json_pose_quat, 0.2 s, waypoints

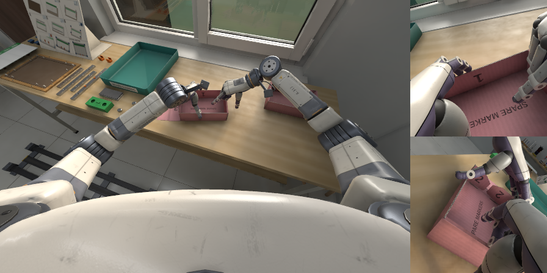R 561 -92 35, 0 23 -97, -1 97 23, 71, tips 15 -12 123, 15 104 124, 6 44 74, -10 40 66, -22 39 60. L 563 22 43, 8 -37 -93, -100 -4 -7, 96, tips 17 35 108, 22 -124 111, 4 -128 110, -13 -128 107, -29 -118 91. Base. Head 0 60. Camera 115 0 517, 50 0 -87, 0 -100 0
{"right": {"position": [0.561, -0.092, 0.035], "rotation": [0.000, 0.006, -0.993, -0.114], "gripper": 0.071, "thumb": [0.015, -0.012, 0.123], "index": [0.015, 0.104, 0.124], "middle": [0.006, 0.044, 0.074], "ring": [-0.010, 0.040, 0.066], "little": [-0.022, 0.039, 0.060]}, "left": {"position": [0.563, 0.022, 0.043], "rotation": [0.108, 0.702, -0.685, 0.160], "gripper": 0.096, "thumb": [0.017, 0.035, 0.108], "index": [0.022, -0.124, 0.111], "middle": [0.004, -0.128, 0.110], "ring": [-0.013, -0.128, 0.107], "little": [-0.029, -0.118, 0.091]}, "base": [0.000, 0.000, 0.000], "head": [0.000, 1.050]}

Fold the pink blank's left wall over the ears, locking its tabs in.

{"right": {"position": [0.562, -0.092, 0.039], "rotation": [0.001, 0.006, -0.993, -0.114], "index": [0.015, 0.106, 0.124], "little": [-0.021, 0.039, 0.060]}, "left": {"position": [0.564, 0.021, 0.038], "rotation": [0.110, 0.702, -0.685, 0.158], "thumb": [0.016, 0.032, 0.110], "index": [0.022, -0.122, 0.113], "ring": [-0.013, -0.125, 0.109]}}
